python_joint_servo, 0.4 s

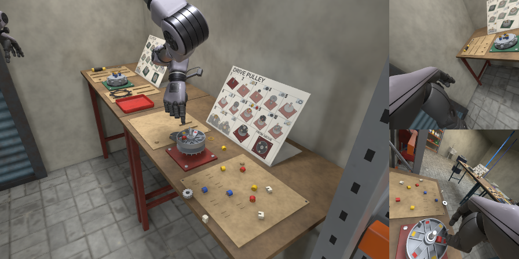R joints -45 38 119 43 -106 -148, 42 -425 159, -4 -8 -100, -98 21 3, 9, tips 15 30 124, 22 64 126, 5 43 74, -11 40 65, -27 38 59. L joints 21 21 80 23 -65 -4, 593 425 260, 0 0 -100, -100 0 0, 96, tips 15 12 123, 26 -105 124, 5 -106 125, -16 -106 122, -40 -102 103. Torso joints 742. Base. Camera -785 -410 594, 86 -6 -50, -7 -100 0
right.servo_j([-0.781, 0.663, 2.084, 0.754, -1.848, -2.583])
right.gripper.move(0.009)
right.move_thumb(0.015, 0.030, 0.124)
right.move_index(0.022, 0.064, 0.126)
right.move_middle(0.005, 0.043, 0.074)
right.move_ring(-0.011, 0.040, 0.065)
right.move_little(-0.027, 0.038, 0.059)
left.servo_j([0.372, 0.370, 1.399, 0.394, -1.137, -0.068])
left.gripper.move(0.096)
left.move_thumb(0.015, 0.012, 0.123)
left.move_index(0.026, -0.105, 0.124)
left.move_middle(0.005, -0.106, 0.125)
left.move_ring(-0.016, -0.106, 0.122)
left.move_little(-0.040, -0.102, 0.103)
torso.move(0.742)
base.move(0.000, 0.000, 0.000)

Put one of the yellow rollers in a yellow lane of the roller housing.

right.servo_j([-0.786, 0.666, 2.084, 0.757, -1.845, -2.583])
right.move_thumb(0.015, 0.029, 0.124)
right.move_index(0.022, 0.064, 0.125)
right.move_ring(-0.012, 0.040, 0.065)
left.servo_j([0.367, 0.370, 1.403, 0.394, -1.138, -0.066])
base.move(-0.018, -0.007, -0.014)
